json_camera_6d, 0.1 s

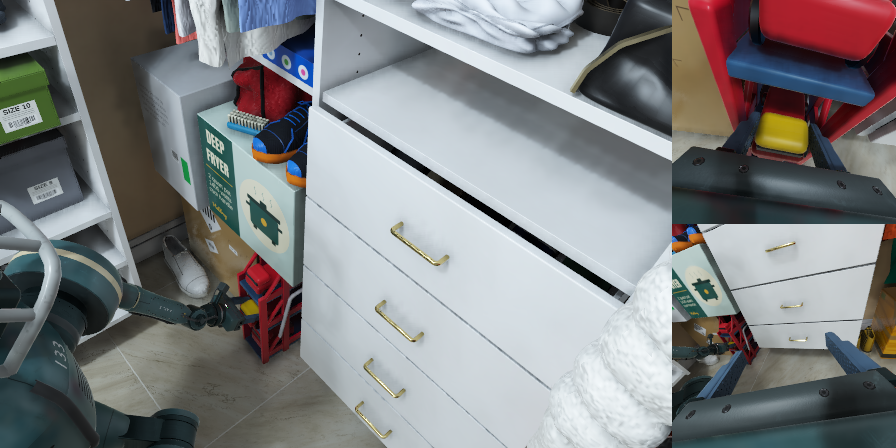R -108 485 820, 45 -38 81, 87 38 -31, 110. L -257 257 1554, 64 1 77, 62 58 -53, 66. Camera 1508, 7 -72 -69
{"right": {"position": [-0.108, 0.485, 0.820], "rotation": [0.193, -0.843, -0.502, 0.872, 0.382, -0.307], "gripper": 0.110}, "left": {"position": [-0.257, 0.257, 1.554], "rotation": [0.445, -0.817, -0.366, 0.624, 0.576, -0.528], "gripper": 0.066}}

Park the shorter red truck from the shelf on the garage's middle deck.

{"right": {"position": [-0.108, 0.486, 0.820], "rotation": [0.193, -0.843, -0.502, 0.872, 0.382, -0.307], "gripper": 0.110}, "left": {"position": [-0.243, 0.253, 1.564], "rotation": [0.444, -0.818, -0.366, 0.625, 0.575, -0.528], "gripper": 0.055}}
